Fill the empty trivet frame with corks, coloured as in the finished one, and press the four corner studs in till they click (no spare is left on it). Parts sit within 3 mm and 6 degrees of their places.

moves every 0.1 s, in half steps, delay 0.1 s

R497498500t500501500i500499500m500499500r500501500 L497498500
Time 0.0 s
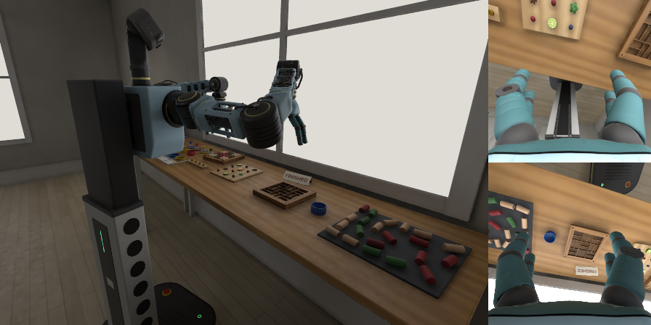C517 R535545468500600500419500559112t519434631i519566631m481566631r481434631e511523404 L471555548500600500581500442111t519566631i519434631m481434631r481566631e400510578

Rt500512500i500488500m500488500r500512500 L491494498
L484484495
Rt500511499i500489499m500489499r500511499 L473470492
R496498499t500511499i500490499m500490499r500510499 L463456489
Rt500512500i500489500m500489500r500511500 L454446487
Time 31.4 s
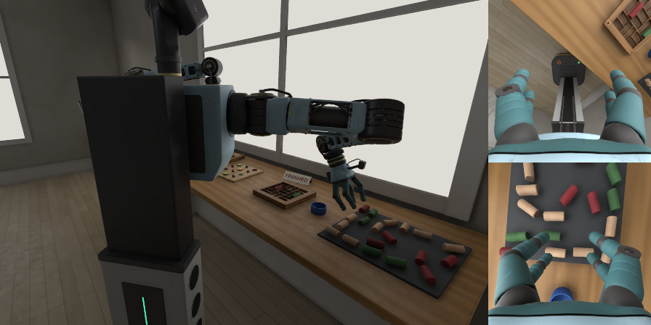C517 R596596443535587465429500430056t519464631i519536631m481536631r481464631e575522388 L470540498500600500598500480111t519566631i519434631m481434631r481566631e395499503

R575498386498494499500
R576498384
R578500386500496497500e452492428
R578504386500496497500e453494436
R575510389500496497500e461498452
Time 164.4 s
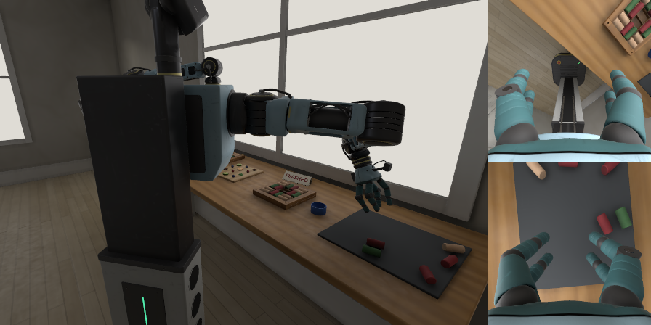C517 R612596440528587459417500444056t519464631i519535631m481535631r481465631e577522395 L470540498500600500598500480111t519566631i519434631m481434631r481566631e395500503

R579498384498506499500
R579498384e473508444
R578500386501504498500e477506455
R576504384501504498500e481508465
R577508387
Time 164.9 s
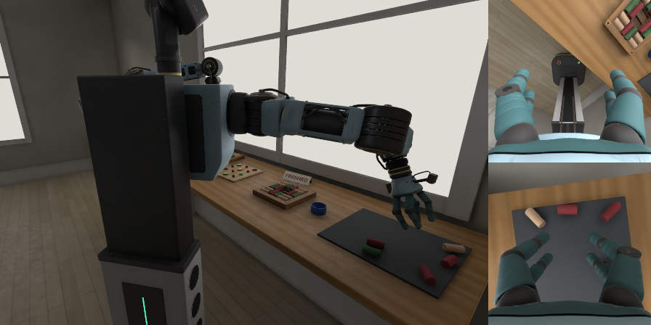C517 R629596415526587458415500447056t519464631i519535631m481535631r481465631e572523381 L470540498500600500598500480111t519566631i519434631m481434631r481566631e395499503

R568518398500504497500
R557528415
R539534442
R523534467
R510524487
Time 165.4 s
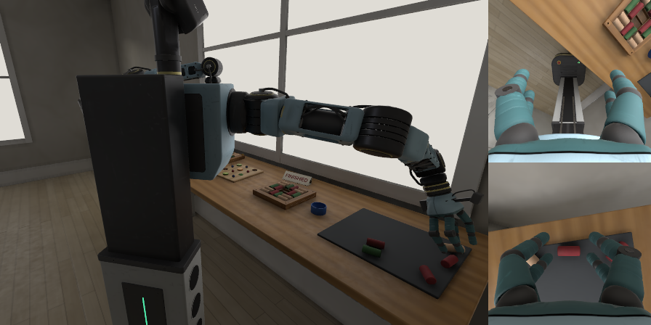C517 R642602396525587457414500449056t519464631i519535631m481535631r481465631e570523378 L470540498500600500598500480111t519566631i519434631m481434631r481566631e395499503

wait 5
R497498500
hold
hold
R496498499
hold
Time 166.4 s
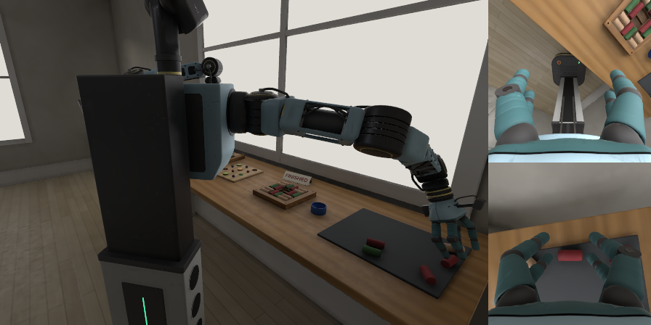C517 R643604395526587457414500449056t519464631i519535631m481535631r481465631e571524379 L470540498500600500598500480111t519566631i519434631m481434631r481566631e395499503

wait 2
R498512499499502502500e504514505 Le503510500
R498522499t500505500i500495500m500495500r500505500
R498528499
R498524499t500501500i500499500m500499500r500501500
R497518498t500504499i500493499m500493499r500507499
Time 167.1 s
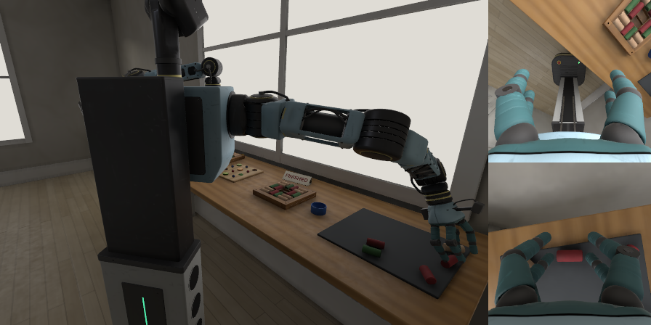C517 R642607395525587457414499450049t519467631i519533631m481533631r481467631e571526381 L470540498500600500598500480111t519566631i519434631m481434631r481566631e395500503

R497512498t500501500i500499500m500498500r500501500
Rt500504499i500494499m500494499r500506499
Rt500500501i500501500m500501500r500500501
Rm500500499
R498500499t500499500m500500499
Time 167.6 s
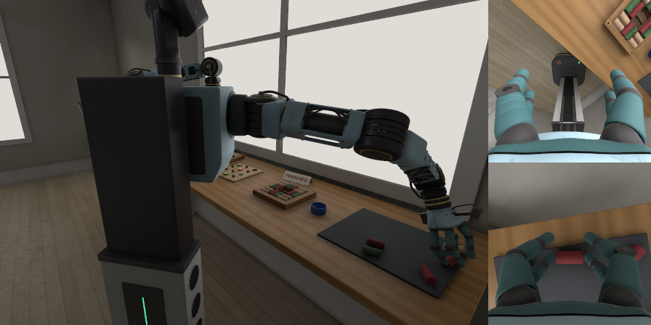C517 R642610395525587456414499450042t519470631i519528630m481531631r481469631e572526382 L470540498500600500598500480111t519566631i519434631m481434631r481566631e395500503

Ri500502501m500499500r500501500
hold
Rr500502499
hold
hold
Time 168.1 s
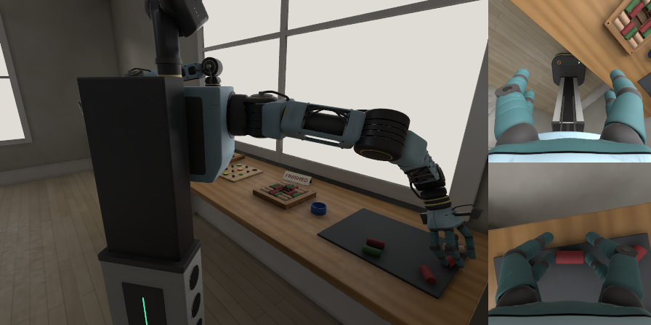C517 R642610395525587456414499450046t519469631i519531631m481532631r481469631e572526382 L470540498500600500598500480111t519566631i519434631m481434631r481566631e395500503

Rm500498500
hold
R496492499
R496478499
R493462502501502498500
R485442513501506498500m500498500
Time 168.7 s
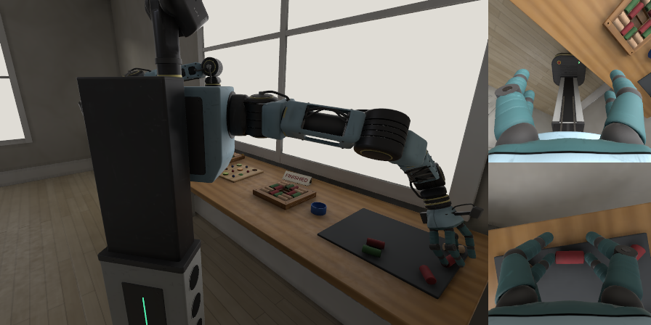C517 R642609395525587456414499450046t519469631i519531631m481531631r481469631e571525381 L470540498500600500598500480111t519566631i519434631m481434631r481566631e395500503

R470434530501512498500
R445440556500520500500e500498497
R425454578500528500500m500497500e505502509
R413472594499534502500e515504529
R409484599499536502500r500502500e523500543
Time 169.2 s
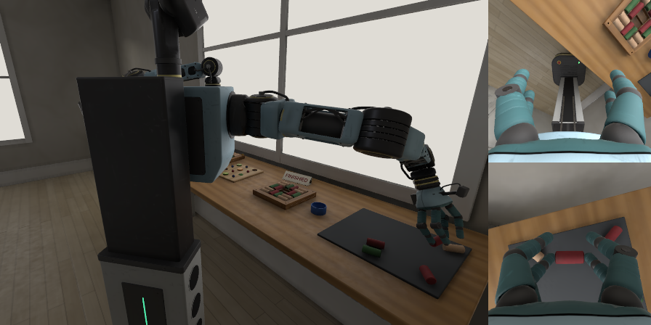C517 R634598403521587455409501459046t519469631i519531631m481531631r481469631e570524378 L470540498500600500598500480111t519566631i519434631m481434631r481566631e395500503

R406492599499536502500e523500548
R404496598499536502500
R404498598500538500500
R404498598502538501500
R406498599502538501500r500503500
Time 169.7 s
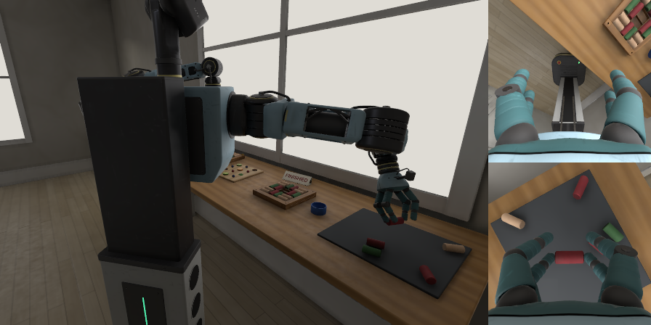C517 R615596425509586450401501484046t519469631i519531631m481531631r481468631e575524388 L470540498500600500598500480111t519566631i519434631m481434631r481566631e395500503

R405498601500536503500
R405498601500536503500
R405498601500536503500r500503499
R406498599502538501500
R406498599502538501500r500503499
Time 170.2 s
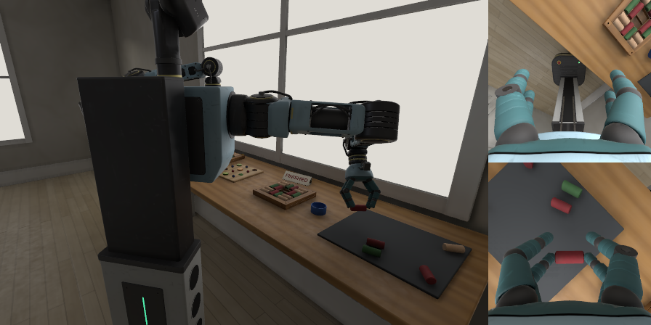C517 R593596449494587450401501513046t519469631i519531631m481531631r481469631e580522408 L470540498500600500598500480111t519566631i519434631m481434631r481566631e395500503

R406498599502536501500e502486592
R405500601502536501500m500498499
R406498599502536501500
R406498599502538501500r500503500
R406498599502538501500
